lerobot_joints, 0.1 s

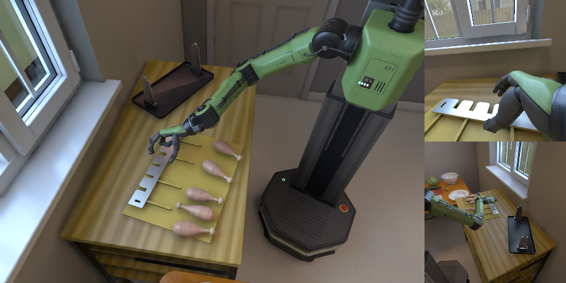R joints -1 50 93 -55 112, 533 -544 66, 65 -2 -76, 14 -98 14, 65, tips 15 6 125, 24 87 125, 6 86 125, -10 40 66. Torso joints 720. Base. Camera 1006 -45 913, -56 -34 -76, -52 85 1
{"j1.pos": -1.0, "j2.pos": 50.0, "j3.pos": 93.1, "j4.pos": -55.3, "j5.pos": 111.6, "grip.pos": 68, "thumb_x.pos": 15.2, "thumb_y.pos": 6.2, "thumb_z.pos": 124.5, "index_x.pos": 23.7, "index_y.pos": 86.7, "index_z.pos": 125.3, "middle_x.pos": 6.1, "middle_y.pos": 86.5, "middle_z.pos": 125.3, "ring_x.pos": -9.8, "ring_y.pos": 39.9, "ring_z.pos": 66.2, "t1.pos": 720.0, "forward.pos": 0.0, "left.pos": 0.0, "turn_left.pos": 0.0}

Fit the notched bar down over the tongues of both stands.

{"j1.pos": -1.6, "j2.pos": 50.5, "j3.pos": 93.5, "j4.pos": -55.2, "j5.pos": 112.3, "grip.pos": 68, "thumb_x.pos": 15.3, "thumb_y.pos": 5.5, "thumb_z.pos": 124.5, "index_x.pos": 23.6, "index_y.pos": 86.3, "index_z.pos": 125.3, "middle_x.pos": 6.0, "middle_y.pos": 87.3, "middle_z.pos": 125.3, "ring_x.pos": -9.9, "ring_y.pos": 39.9, "ring_z.pos": 66.3, "t1.pos": 720.0, "forward.pos": 0.0, "left.pos": 0.0, "turn_left.pos": 2.1}
